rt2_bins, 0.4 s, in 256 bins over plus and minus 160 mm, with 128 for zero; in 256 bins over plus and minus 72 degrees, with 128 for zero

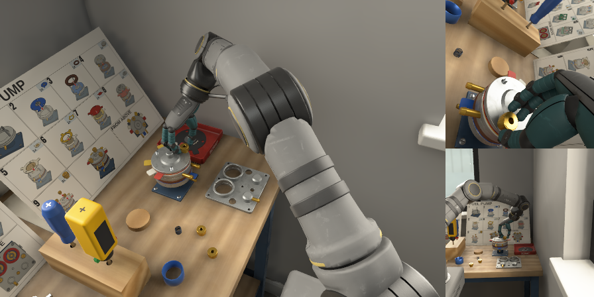R 481 -263 109, 0 -1 -100, 49 87 -1, 21, tips 13 22 104, 20 56 105, 5 55 105. Base. Camera 143 204 638, 33 -64 -69, -90 -43 -3

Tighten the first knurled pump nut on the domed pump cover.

0 128 129 128 128 128 157 187 128 128 128 128 128 128 128 129 127 128 128 128
